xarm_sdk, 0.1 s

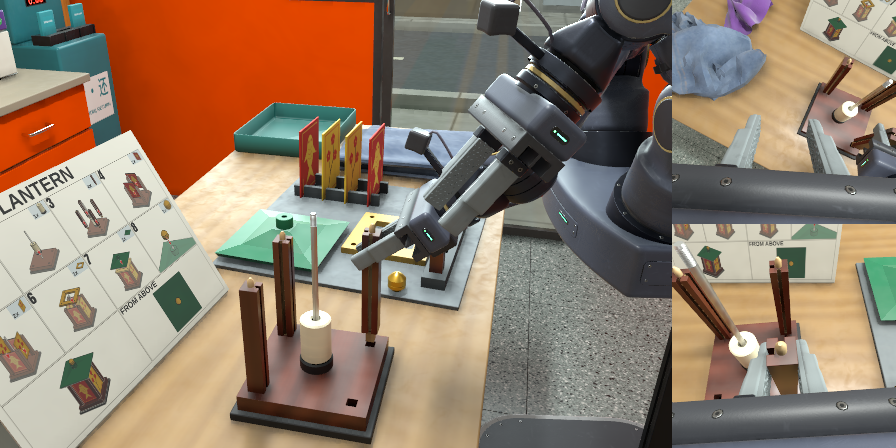R 487 269 175, 77 -14 -62, -18 -98 0, 21. L 412 464 336, 63 12 -77, 18 -98 0, 44. Base. Camera 480 995 582, 5 -89 -45, -100 -6 -1
right.set_servo_cartesian([487.4, 268.7, 175.4, 179.8, -51.9, -10.1])
right.set_gripper_position(165)
left.set_servo_cartesian([412.0, 464.0, 335.5, -179.8, -39.9, 10.2])
left.set_gripper_position(343)
base.move(0.0, 0.0, 0.0)

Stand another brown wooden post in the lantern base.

right.set_servo_cartesian([487.2, 268.7, 174.0, 179.8, -51.9, -10.1])
right.set_gripper_position(80)
left.set_servo_cartesian([411.8, 464.1, 335.5, -179.8, -39.9, 10.2])
base.move(0.1, 0.0, 0.0)
